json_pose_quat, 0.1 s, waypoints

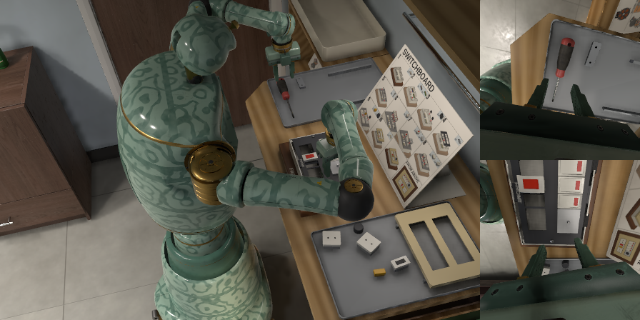R 435 -108 130, 0 0 -100, 98 22 0, 55. L 409 370 110, 0 0 -100, 100 -2 0, 44. Base. Camera 85 -1005 1242, 6 67 -74, 97 -21 -11
{"right": {"position": [0.435, -0.108, 0.130], "rotation": [0.000, 0.625, 0.781, 0.002], "gripper": 0.055}, "left": {"position": [0.409, 0.370, 0.110], "rotation": [0.001, 0.713, 0.701, 0.001], "gripper": 0.044}, "base": [0.000, 0.000, 0.000]}

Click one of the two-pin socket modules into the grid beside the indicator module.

{"right": {"position": [0.422, -0.138, 0.128], "rotation": [0.000, 0.551, 0.834, 0.000]}, "left": {"position": [0.409, 0.370, 0.111], "rotation": [0.001, 0.716, 0.699, 0.004]}}
